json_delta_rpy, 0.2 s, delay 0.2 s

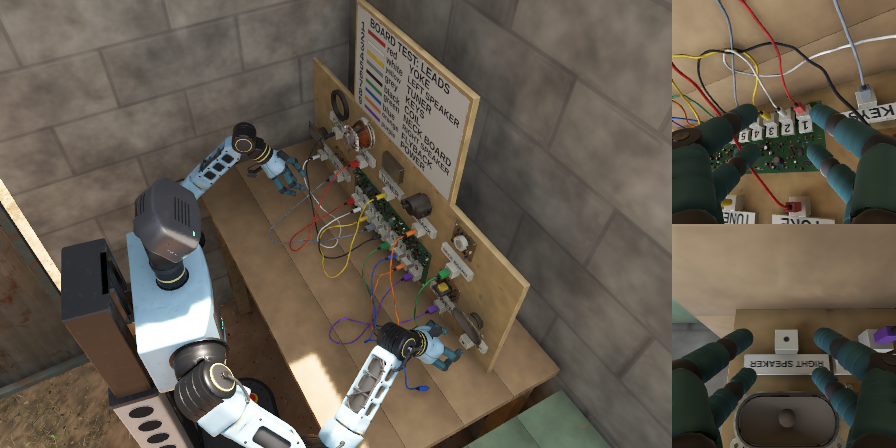R 635 -202 102, 70 12 -70, -17 99 0, 46, tips 18 -31 131, 19 31 131, -19 32 131, -19 -32 131. L 425 398 174, 59 -19 -78, 31 95 0, 39, tips 19 28 131, 19 -28 131, -19 -28 131, -19 28 131. Base. Camera 169 -757 1318, 21 63 -75, 95 -31 0

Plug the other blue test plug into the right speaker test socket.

{"right": {"position": {"x": -18.7, "y": -3.3, "z": 8.8}, "rotation": {"roll": -1.0, "pitch": 6.3, "yaw": 0.4}}}
